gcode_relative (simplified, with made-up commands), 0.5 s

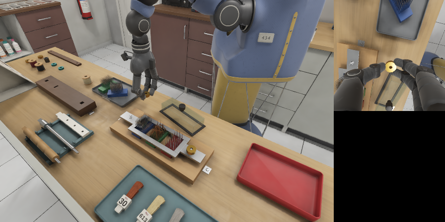R 437 -597 83, 0 0 -100, -90 44 0, 18, tips 0 -20 176, 15 20 178, -15 19 177. Base. Camera 1036 -486 512, -75 -3 -66, -3 100 -1

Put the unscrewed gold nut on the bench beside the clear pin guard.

G91 G1 X-9.2 Y3.2 Z-53.3 A0.1 B0.3 C-7.3 S3.1
